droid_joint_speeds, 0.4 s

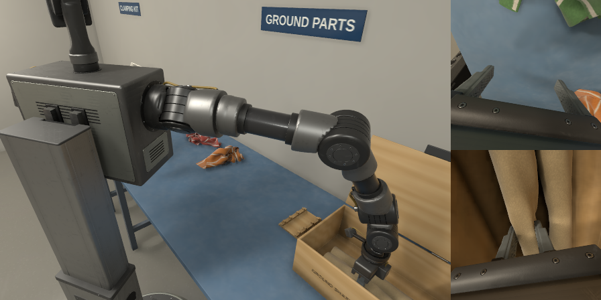R joints 52 93 -128 70 -15 21 -155, 109 -784 51, 0 0 -100, 84 -54 0, 31. L joints 81 29 -118 78 -48 22 20, 510 202 85, -22 -36 -91, 85 -53 0, 110. Torso joints 915. Base. Camera -505 -580 803, 82 30 -49, 34 -94 -1

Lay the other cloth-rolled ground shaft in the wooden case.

[-0.12, -0.19, -0.12, -0.19, 0.25, 0.09, 0.20, 0.81, 0.00, 0.00, 0.00, 0.00, 0.00, 0.00, 0.00, 0.00, 0.000, 0.000, 0.000, 0.000]
